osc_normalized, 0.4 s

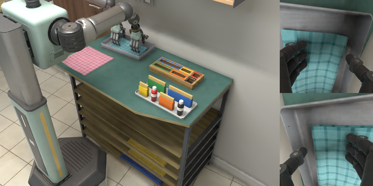R 727 -53 36, 27 3 -96, -96 -12 -27, 78, tips 0 -48 145, 23 47 146, 0 47 147, -23 47 147. L 705 117 39, 26 3 -97, 96 13 26, 77, tips 0 48 145, 23 -46 147, 0 -47 147, -23 -47 147. Base. Camera -532 -1175 1016, 57 51 -64, 66 -75 -1

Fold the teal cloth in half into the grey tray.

[0.080, 0.011, 0.020, 0.012, -0.109, 0.009, -0.23, 0.000, 0.000, 0.000, 0.000, 0.000, 0.000, 0.000, 0.000, 0.000, 0.000, 0.000, 0.000, 0.082, 0.011, 0.031, 0.015, -0.114, -0.001, -0.24, 0.000, 0.000, 0.000, 0.000, 0.000, 0.000, 0.000, 0.000, 0.000, 0.000, 0.000, 0.000, 0.000, 0.000, 0.000]
